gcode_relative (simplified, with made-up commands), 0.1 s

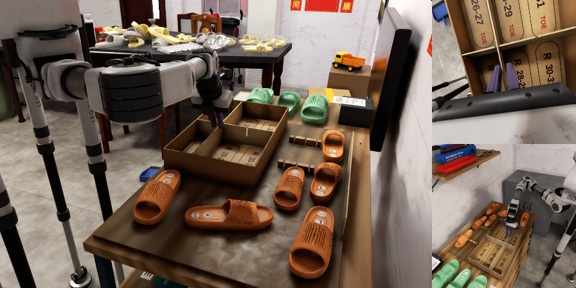R 481 335 97, -6 40 -91, 99 16 0, 12. Base. Camera 960 -475 513, -46 76 -46, 86 51 0

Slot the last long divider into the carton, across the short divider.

G91 G1 X19.8 Y-2.6 Z4.8 A0.8 B-0.2 C-0.1 S16.2
